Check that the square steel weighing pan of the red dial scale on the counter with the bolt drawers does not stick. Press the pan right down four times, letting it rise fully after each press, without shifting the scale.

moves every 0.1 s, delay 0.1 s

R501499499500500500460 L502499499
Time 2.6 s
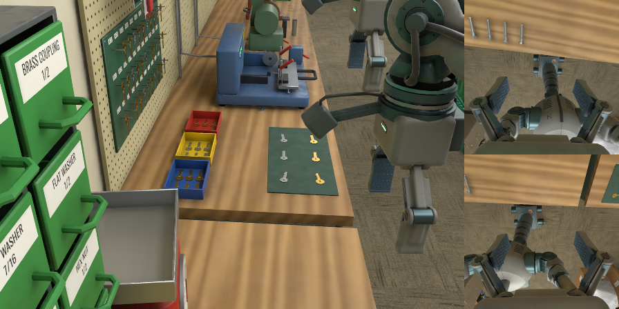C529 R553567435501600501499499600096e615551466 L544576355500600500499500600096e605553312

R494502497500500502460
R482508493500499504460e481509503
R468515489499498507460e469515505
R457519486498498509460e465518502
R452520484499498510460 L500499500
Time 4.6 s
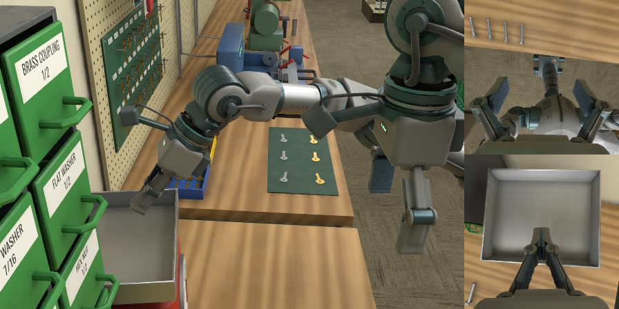C529 R463611407441580489483501598000e569587441 L544576354500600500499500600096e605553312

R490514496500499506500
hold
hold
hold
L501499500
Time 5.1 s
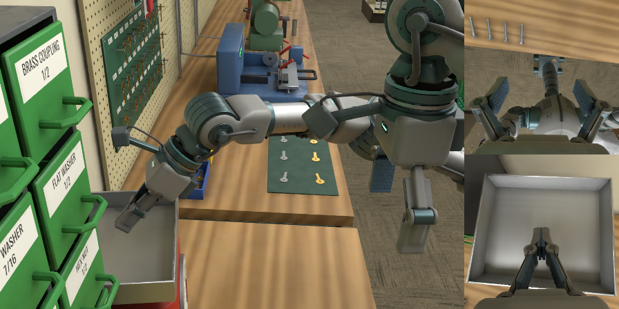C529 R458617405437576488481500598000e566591441 L545576354500600500499500600096e605553312

hold
hold
R504498501
R505497501
hold
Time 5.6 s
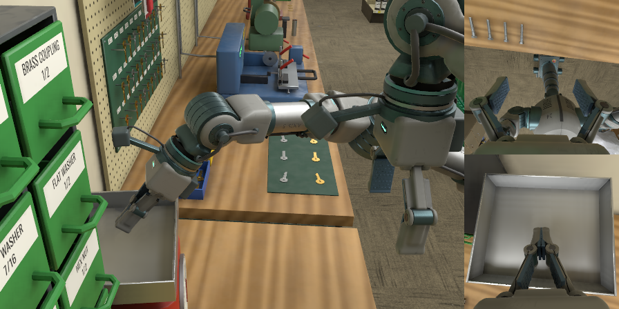C529 R459616405437576488481500598000e567590442 L544576354500600500499500600096e605553312

hold
hold
R502512500
R502525500e498505507
R502530501
R502527501
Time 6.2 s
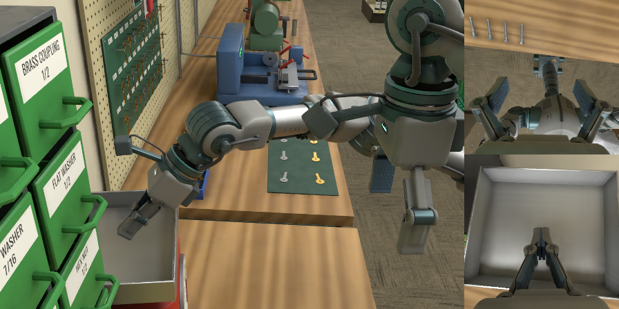C529 R459624405437576488481499598000e567591445 L544576354500600500499500600096e605553312

R503527501
R502527501e493516506
R502525501
R502522501
R501520501
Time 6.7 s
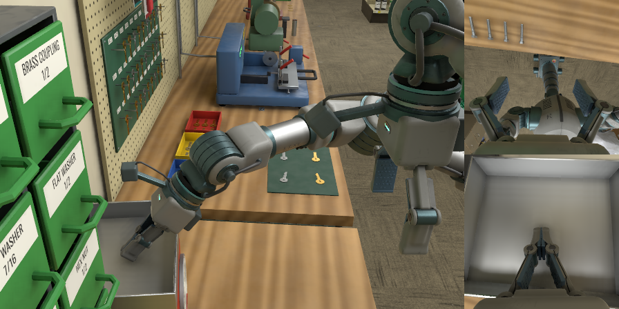C529 R459633405434574488481500598000e566593449 L545576354500600500499500600096e605553312

R501520501
R501519501
hold
hold
R502508501
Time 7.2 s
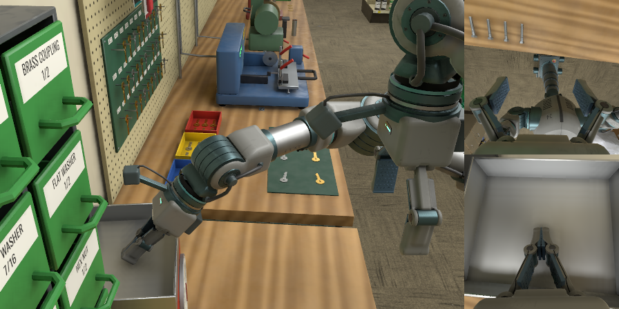C529 R459633405434574487481500598000e565594450 L545576354500600500499500600096e604553312

R502496501
R502482501
R502474501
R503477501
R502487501500500500500
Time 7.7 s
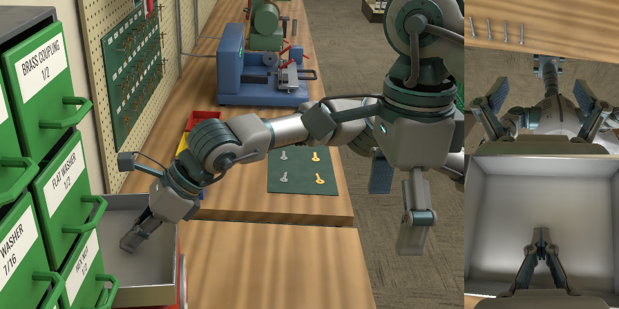C529 R459625405437577488481500598000e566592446 L544577354500600500499500600096e605553313

R502505500
R502522500
R502529501
R502529501
R501527501
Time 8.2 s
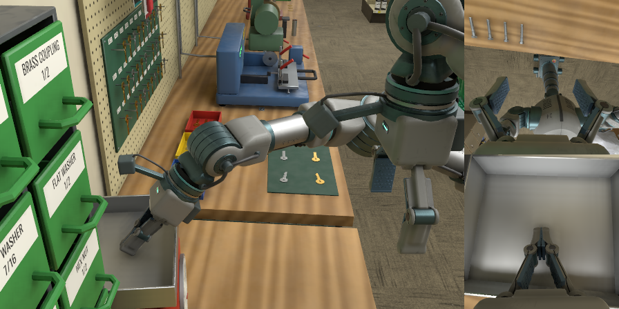C529 R459631405435575488481500598000e565594449 L545576354500600500499500600096e605553312

R501523501
R501521501
hold
R501508501
R501496501
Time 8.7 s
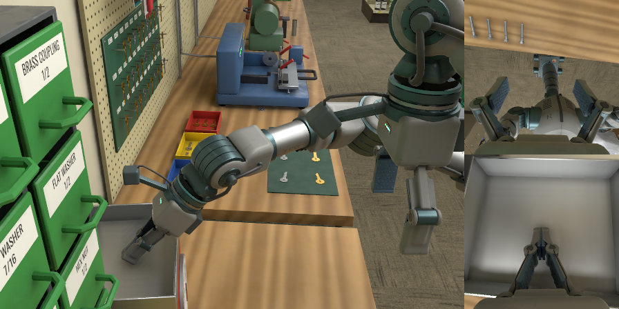C529 R459633405434574487481500598000e565594450 L545576354500600500499500600096e605553312

R501482501
R502475501
R502478501
R502486501
R502505501
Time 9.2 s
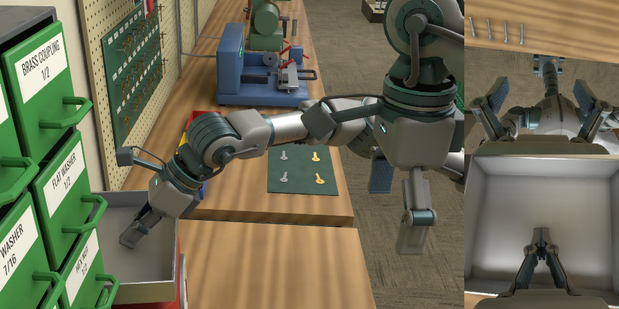C529 R459624405437577488481500598000e566593445 L544576354500600500499500600096e605553312

R502522500
R502530501e497508506
R501529501
R501526501
R501523500
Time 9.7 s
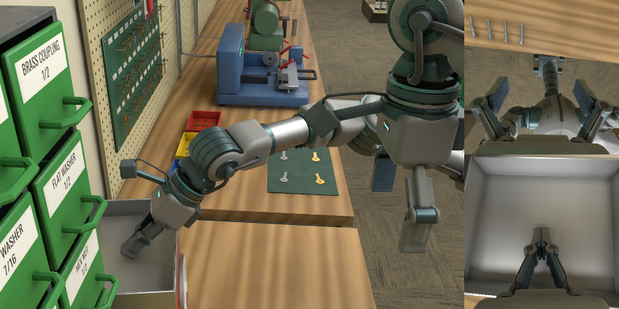C529 R459631405435575488481500598000e566594449 L545576354500600500499500600096e605553312

R501521500
hold
R501508500
R501496500
R501483500
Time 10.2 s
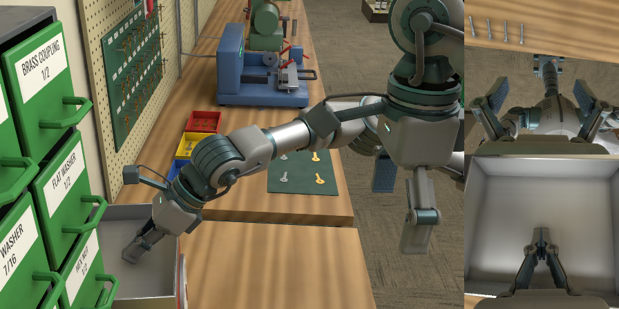C529 R459632405435575488481500598000e566594449 L545576354500600500499500600096e604553312

R502475500
R502477500
R502486500
R502505501
R502522501
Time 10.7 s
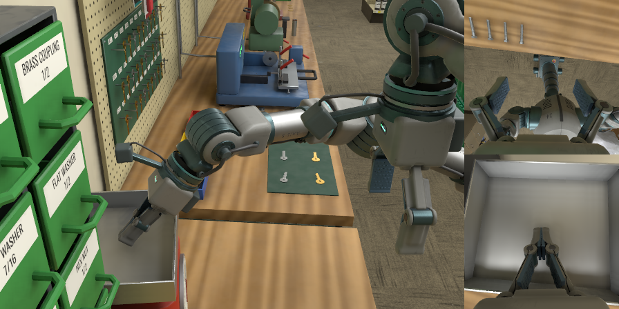C529 R459623405437577488481500598000e566593446 L544576354500600500499500600096e605553312

R501530501
R501529501
R501526501
R501523501
R501521501
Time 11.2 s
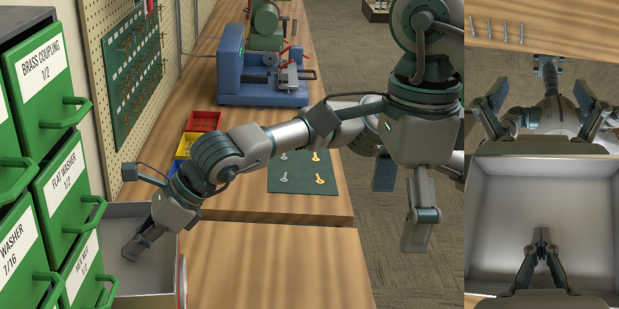C529 R459633405435575488481500598000e565595450 L545576354500600500499500600096e605553312

R501521501
hold
hold
hold
R501509500
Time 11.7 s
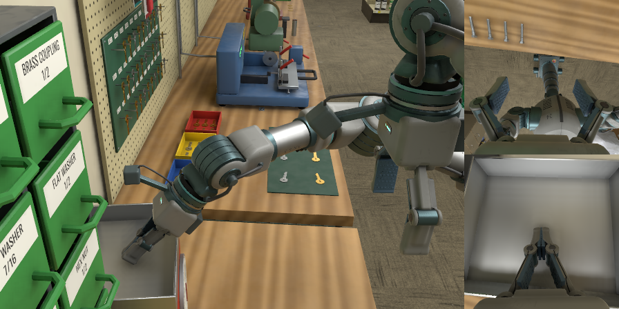C529 R459633405434574487481500598000e565595450 L545576354500600500499500600096e604553312

R501497500e499501489
R502480501e500495486
R503468501501500498540
R505458501500500499540
R507452501500500500540
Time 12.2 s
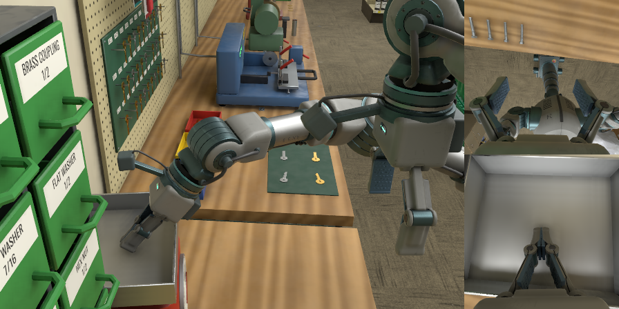C529 R459623405437577488481500598005e567591445 L544577354500600500499500600096e605553312

R512452502500500500540
R516454502500500500540
R522458504500500501540
R527463505500500501540
R527472507500500500525
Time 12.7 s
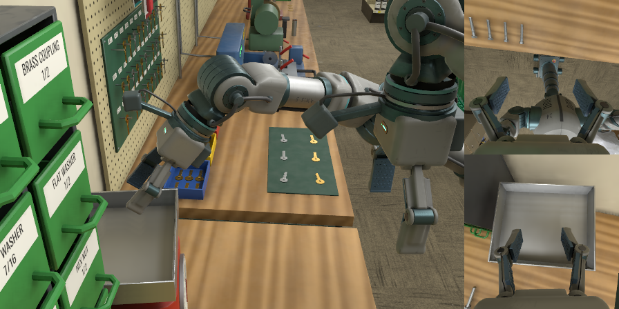C529 R467599406436576488481500598080e572581446 L544576354500600500499500600096e605553312

R523482505
R513491503
hold
R501500500
hold
